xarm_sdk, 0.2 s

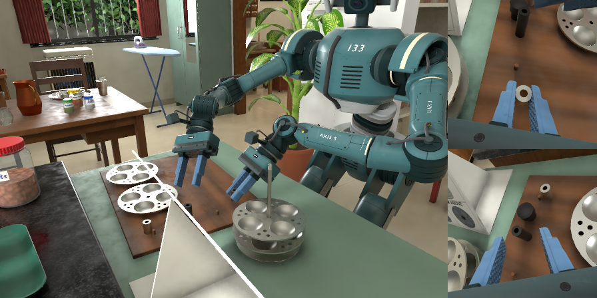R 662 44 900, 54 49 -68, 43 -86 -28, 45. L 555 82 849, 71 -11 -70, -16 -99 0, 18. Base. Camera 953 691 1270, -48 -79 -38, -85 53 -3
right.set_servo_cartesian([662.3, 43.9, 899.7, -158.0, -42.7, 11.6])
right.set_gripper_position(351)
left.set_servo_cartesian([554.6, 82.2, 849.4, -179.8, -45.9, -9.2])
left.set_gripper_position(135)
base.move(0.0, 0.0, 0.0)

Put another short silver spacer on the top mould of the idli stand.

right.set_servo_cartesian([662.2, 43.8, 899.7, -158.0, -42.7, 11.6])
left.set_servo_cartesian([550.4, 90.8, 880.8, -179.7, -45.9, -9.2])
left.set_gripper_position(1)
base.move(-0.1, 0.1, 0.0)
